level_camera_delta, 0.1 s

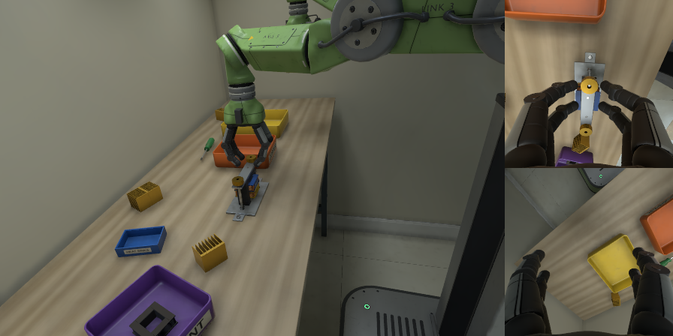R 139 206 1061, 0 100 0, -78 0 -63, 126, tips 18 -74 147, 18 74 147, -18 74 147, -18 -74 147. L -46 340 663, -2 100 -7, 97 0 -24, 32, tips 19 24 147, 18 -24 146, -18 -24 146, -18 24 147. Base. Camera 435, -5 49 87, 99 11 0

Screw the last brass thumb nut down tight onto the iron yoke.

R500500500m500500500 L509501500500442500499t500500500i500500500m500501500r500500500 B500500500
